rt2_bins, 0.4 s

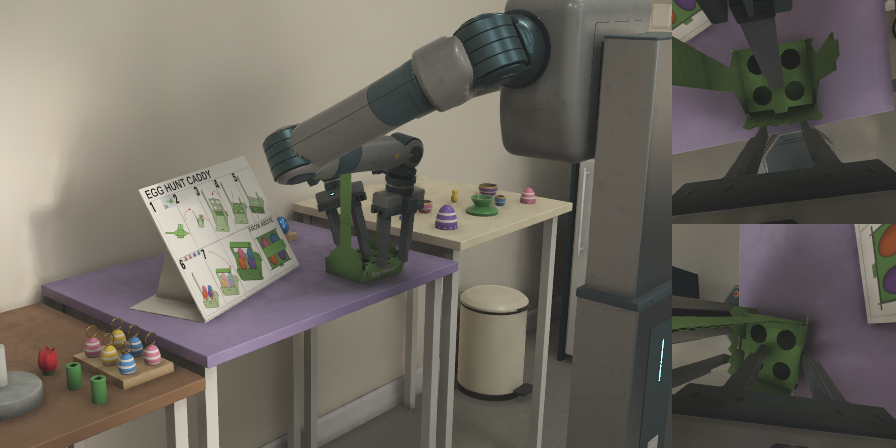R 576 19 44, -36 2 -93, 93 -4 -36, 66. L 454 24 58, 10 0 -100, -5 -100 0, 61. Base. Camera -778 1526 661, 66 -70 -26, -73 -69 0

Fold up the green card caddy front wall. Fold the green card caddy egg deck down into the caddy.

0 128 128 128 128 128 128 123 136 128 130 126 123 128 133 128 128 128
